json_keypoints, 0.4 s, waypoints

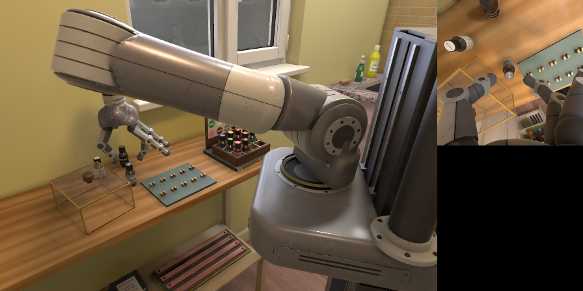R 598 -173 109, -5 -2 -100, -92 -39 5, 52, tips 0 -39 175, 30 123 158, 0 37 178, -30 125 157. Base. Camera 117 515 543, 23 -86 -45, -97 -25 -1
{"arm": {"points": [603.5, -171.1, 228.5, 631.0, -159.0, 106.8, 564.4, -187.3, 110.5], "thumb": [0.0, -39.0, 175.4], "index": [30.3, 123.4, 158.3], "middle": [0.0, 36.8, 177.7], "ring": [-30.3, 124.7, 157.0]}, "base": [0.0, 0.0, 0.000]}

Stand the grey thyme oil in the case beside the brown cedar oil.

{"arm": {"points": [603.4, -171.5, 225.4, 629.5, -160.0, 103.8, 565.8, -187.2, 107.3], "thumb": [0.0, -35.0, 175.4], "index": [30.3, 125.0, 157.3], "middle": [0.0, 32.9, 177.7], "ring": [-30.3, 124.0, 157.2]}, "base": [0.9, 0.0, 0.001]}
